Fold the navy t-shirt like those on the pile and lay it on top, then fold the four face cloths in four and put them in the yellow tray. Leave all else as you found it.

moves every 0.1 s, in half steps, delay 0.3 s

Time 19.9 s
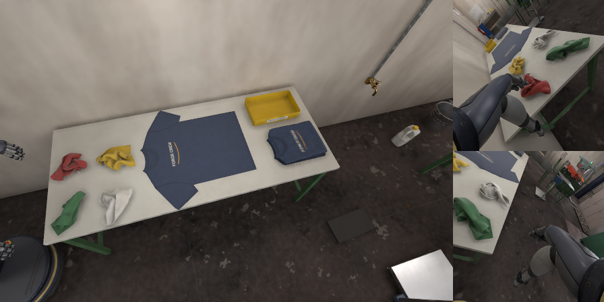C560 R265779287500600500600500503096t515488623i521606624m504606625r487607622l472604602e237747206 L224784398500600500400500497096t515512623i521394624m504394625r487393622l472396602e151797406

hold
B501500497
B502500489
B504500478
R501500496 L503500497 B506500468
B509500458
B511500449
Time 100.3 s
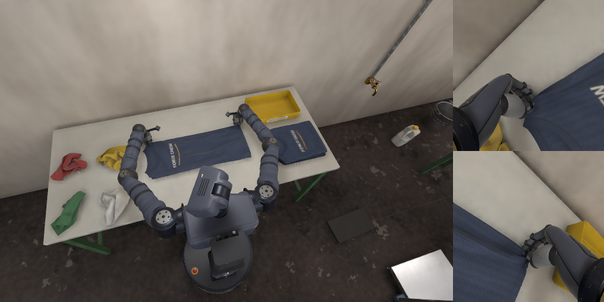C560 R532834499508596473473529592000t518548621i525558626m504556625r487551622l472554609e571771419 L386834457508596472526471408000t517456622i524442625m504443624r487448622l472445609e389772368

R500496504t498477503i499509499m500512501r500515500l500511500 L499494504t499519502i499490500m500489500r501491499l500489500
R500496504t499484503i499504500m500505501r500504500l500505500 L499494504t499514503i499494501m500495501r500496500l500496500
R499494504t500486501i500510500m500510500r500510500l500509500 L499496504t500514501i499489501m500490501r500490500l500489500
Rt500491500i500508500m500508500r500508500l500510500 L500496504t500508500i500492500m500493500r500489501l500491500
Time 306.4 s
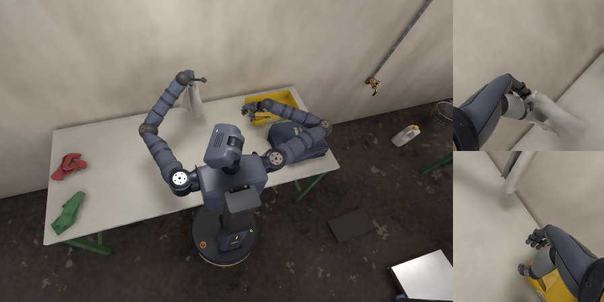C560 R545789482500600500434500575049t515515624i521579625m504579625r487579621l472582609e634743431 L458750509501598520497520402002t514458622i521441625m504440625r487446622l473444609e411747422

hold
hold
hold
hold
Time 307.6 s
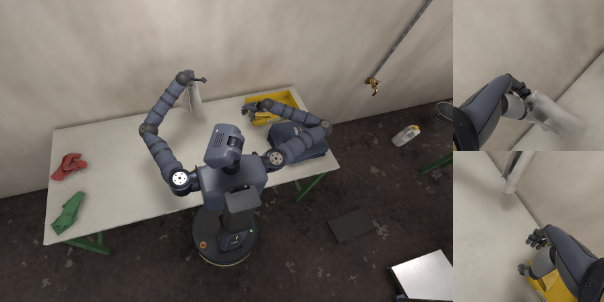C560 R545789482500600500434500575049t515515624i521579625m504579625r487579621l472582609e634743431 L458750509501598520497520402002t514458622i521441625m504440625r487446622l473444609e411747422

hold
hold
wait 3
L504500500500496500500
L510500502498490499500
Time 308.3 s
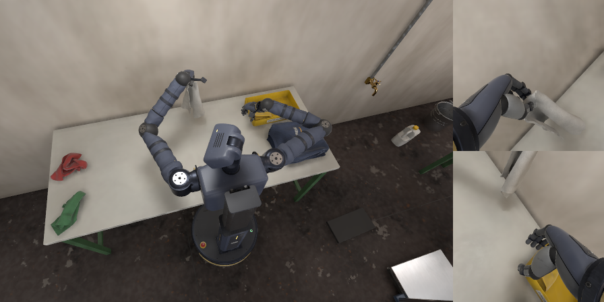C560 R545789482500600500434500575049t515515624i521579625m504579625r487579621l472582609e634743431 L458750509501598520497520402002t514458622i521441625m504440625r487446622l473444609e411747422

L514498503498484499500
L516498502499480497500
L521498501499478497500
L521500501496476499500
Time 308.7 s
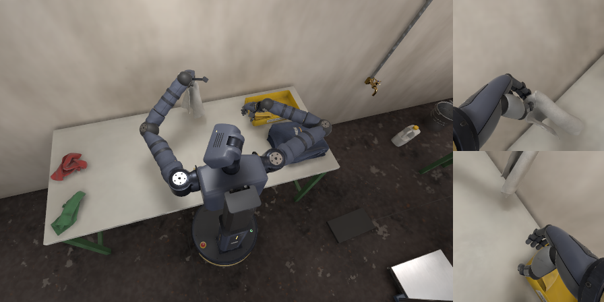C560 R545789482500600500434500575049t515515624i521579625m504579625r487579621l472582609e634743431 L460751509500598519502519402002t514458622i521441625m504440625r487446622l473444609e412746423

L521500501496474499500
L519500501499472497500m500505498
L517500500499474497500
L515500499496474499500
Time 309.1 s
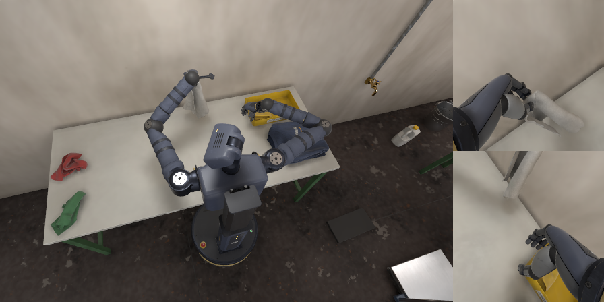C560 R545789482500600500434500575049t515515624i521579625m504579625r487579621l472582609e634743431 L464751510499598517520517403002t514458622i521441625m504440625r487446622l473444609e417744426

L516500497496474499500
L517500496497474497500
L514500497499474497500e527484508
L512500496498474499500e526474505
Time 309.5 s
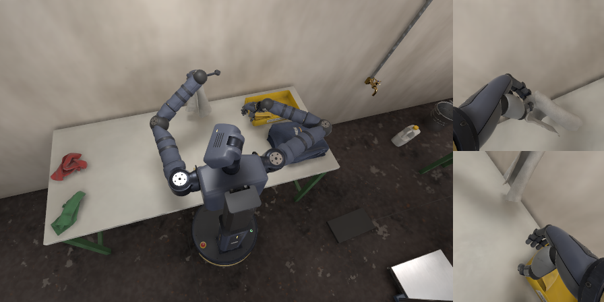C560 R545789482500600500434500575049t515515624i521579625m504579625r487579621l472582609e634743431 L468751510497599515539515409002t513458622i521441625m504440625r487446622l473444609e424742429

L511500493496474499500e526470504
L511500493496472499500e527472502
L511502493497474497500e525468501
L509502493497474497500e525468501
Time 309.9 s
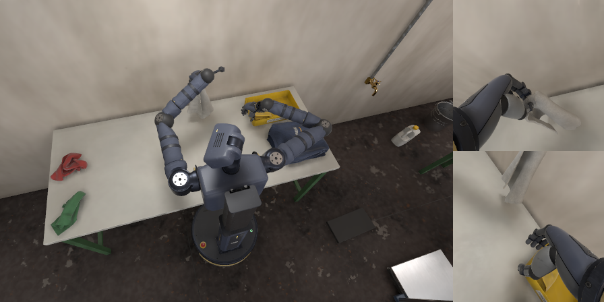C560 R545789482500600500434500575049t515515624i521579625m504579625r487579621l472582609e634743431 L471751509496599513557513419002t513458622i521441625m504440625r487446622l473444609e431738431

L507500492496474499500e528472500
L507500492496474499500e532476501
L508502490497474497500e527472497
L508502490499474497500e527472497
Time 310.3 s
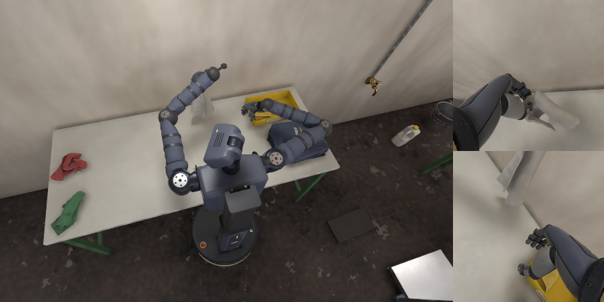C560 R545789482500600500434500575049t515515624i521579625m504579625r487579621l472582609e634743431 L473751507496599510573509432002t513458622i521442625m504440625r487446622l473444609e437731432

R500498500 L506502489498474499500e530478499
L506502489496474499500e532482499
L505502491497474497500e530482499
L504504489497474497500e530484499
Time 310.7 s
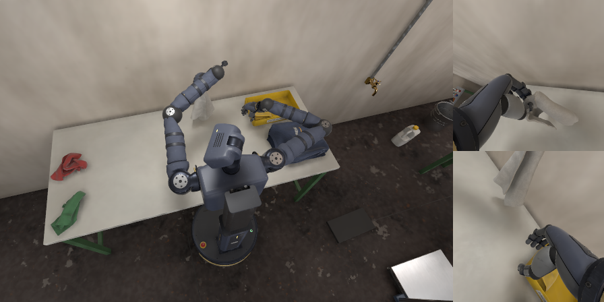C560 R545789482500600500434500575049t515515624i521579625m504579625r487579621l472582609e634743431 L475752505496600507585507447002t512458622i521442625m504440625r487446622l473444609e443726431

L502502488497474497500e529486498
L504502489497474497500e530492499
L504502489496472499500e533494498
L504504489496474499500e535490498
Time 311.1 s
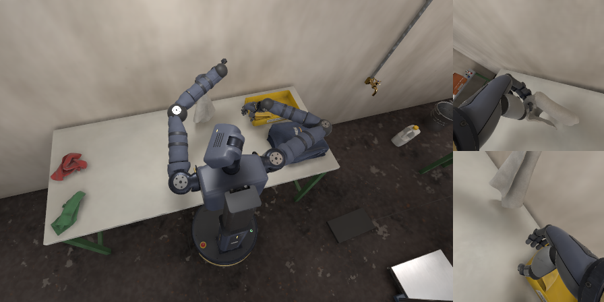C560 R545790482500600500434500575049t515515624i521579625m504579625r487579621l472582609e634743431 L476753503497600504594504465002t512458622i521442625m504440625r487446622l473444609e449722431

L504504489497474497500e531482492
L503506486499474497500e531480492
L501504485498476499500t505488496e529484492
L501506487498480499500e520490493
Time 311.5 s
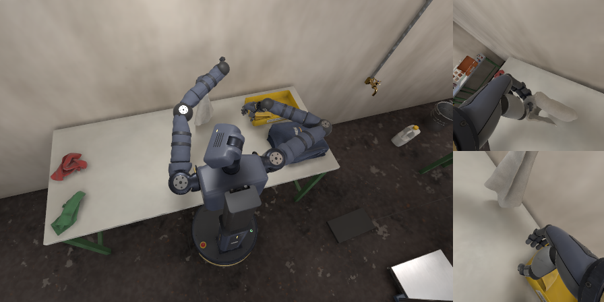C560 R545789482500600500434500575049t515515624i521579625m504579625r487579621l472582609e634743431 L477754500499600501599502485002t512458622i521442625m504440625r487446622l473444609e456720431

L493518485498486499500e491494496
L485534477498494499500r500501500
L476544474498496499500i500508498
L472546472e437514502
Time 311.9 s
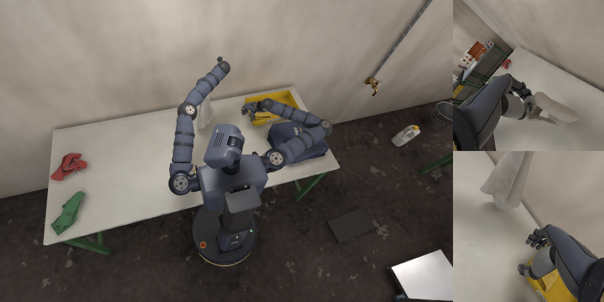C560 R545789482500600500434500575049t515515624i521579625m504579625r487579621l472582609e634743431 L477755498499600501600501502002t512458622i521442625m504440626r487446622l473444609e462716429

L476544472501498498500e439518503
L480536475501498498500i499508497m500506498l500501500e449516500
L489520485r500501500
L496506494i499508497
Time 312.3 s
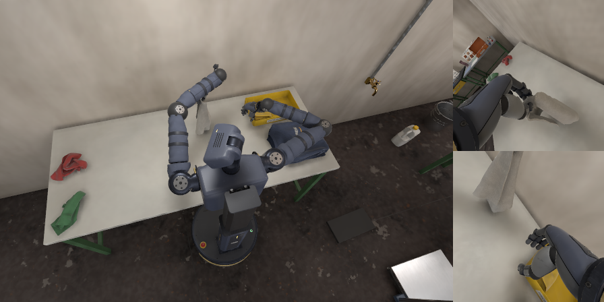C560 R545789482500600500434500575049t515515624i521579625m504579625r487579621l472582609e634743431 L472765492500600500600500504002t512459623i522442625m504440626r487446622l473444609e451717429

Lt505487495
hold
hold
hold
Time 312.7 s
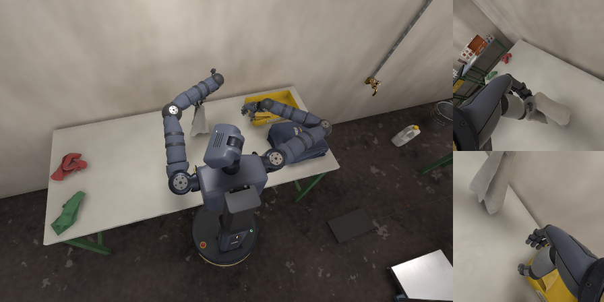C560 R545789482500600500434500575049t515515624i521579625m504579625r487579621l472582609e634743431 L470769489501600500600499505002t512459623i521443625m504441626r487446622l472445609e444719429

L489516489501500498500e484494496
L481532478e468486488
L476536472500500496500e465484485
L476536472e469486486
